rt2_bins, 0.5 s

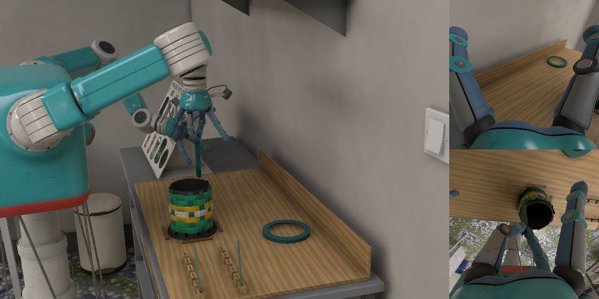R 422 -82 1076, -2 1 -100, -70 -71 1, 0, tips 0 -5 123, 85 0 117, 0 6 123, -79 0 120. L 511 141 1012, 70 -70 -14, -43 -57 70, 126, tips 0 94 109, 92 0 111, 0 -94 110, -95 0 109. Base. Camera -1 -1533 1492, 31 91 -29, 94 -34 -4

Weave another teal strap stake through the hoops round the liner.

0 129 128 101 127 129 128 255 128 128 128 128 128 128 128 128 128 128 128 128 128 128 128 128 128 128 0 128 128 128 128 128 128 128 128 128 128 128 128 128 128 128
